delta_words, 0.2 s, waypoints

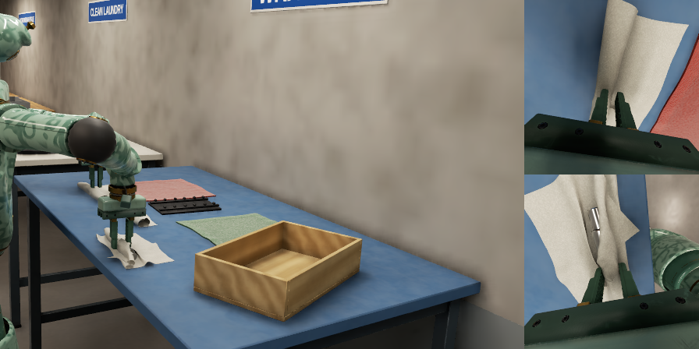R -332 476 1380, -1 100 0, -84 -1 -54, 26. L -558 458 1941, 1 100 0, 84 -1 54, 14. Base. Camera 496, 1 20 98, 100 -6 0

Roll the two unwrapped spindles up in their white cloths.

R right 2 up 2 tipaway 0 close 26 L right 0 tipaway 0 B500500500
